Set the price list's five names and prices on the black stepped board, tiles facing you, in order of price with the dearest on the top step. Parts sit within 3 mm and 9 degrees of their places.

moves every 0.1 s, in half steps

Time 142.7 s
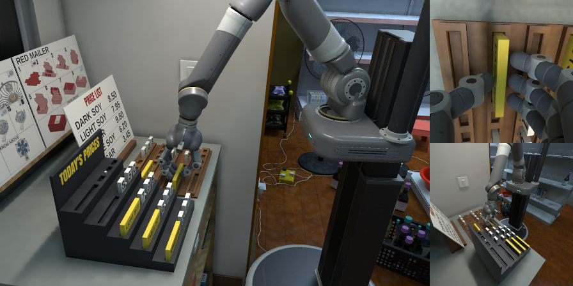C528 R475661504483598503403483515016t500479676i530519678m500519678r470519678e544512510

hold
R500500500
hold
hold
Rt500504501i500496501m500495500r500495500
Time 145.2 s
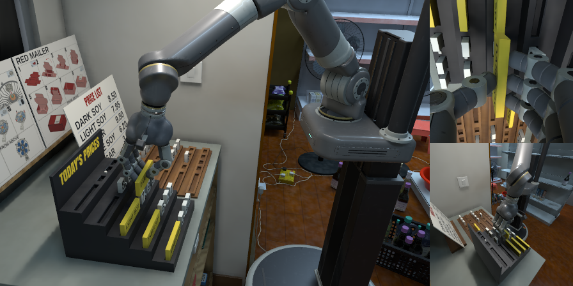C528 R456629451482598508403481515009t500483676i530515678m500515678r470515678e548516486

R450486415502500502500
R448490425
R447494433
R447500447502500502500
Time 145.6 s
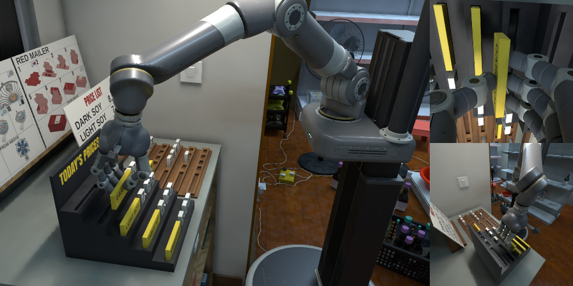C528 R445627435482598510403481515009t500483676i530515678m500515678r470515678e540529477

R450506465
R465512480
R484518493
R498516500
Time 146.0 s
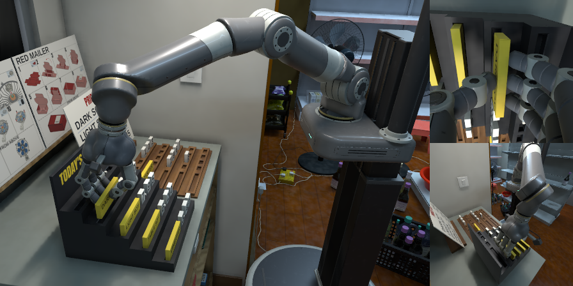C528 R439630431482598510403480515009t500483676i530515678m500515678r470515678e535541473

hold
R500500500
hold
hold
R500508500500498500500
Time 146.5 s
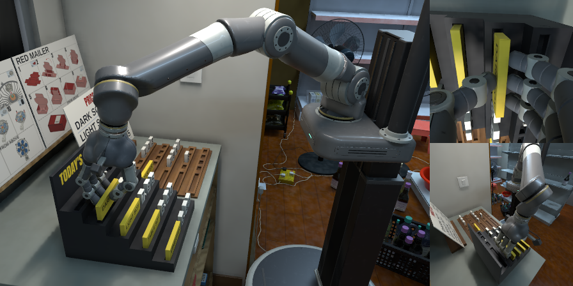C528 R439631431481598510403480515009t500483676i530515678m500515678r470515678e535541473

R500514500
R498514498500498500500
R498510496498498500500
R500512502492500500500
